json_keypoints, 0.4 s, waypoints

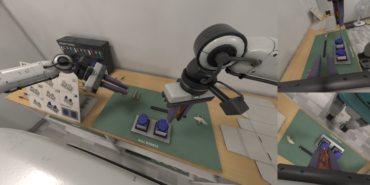R 347 -51 222, 1 0 -100, -48 88 0, 25. L 430 188 215, 26 -79 -55, -96 -18 -19, 20. Base. Camera 144 25 546, 64 21 -74, 31 -95 0
{"right": {"points": [346.1, -51.1, 341.6, 357.6, -70.7, 221.6, 336.1, -31.5, 221.5]}, "left": {"points": [399.0, 282.8, 281.5, 410.9, 183.9, 211.7, 449.4, 191.2, 219.2]}, "base": [0.0, 0.0, 0.000]}

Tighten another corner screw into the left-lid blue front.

{"right": {"points": [344.7, -54.4, 335.6, 341.2, -62.2, 215.4, 350.3, -44.4, 215.7]}, "left": {"points": [399.7, 282.6, 281.4, 411.6, 183.7, 211.5, 450.1, 191.1, 219.0]}}
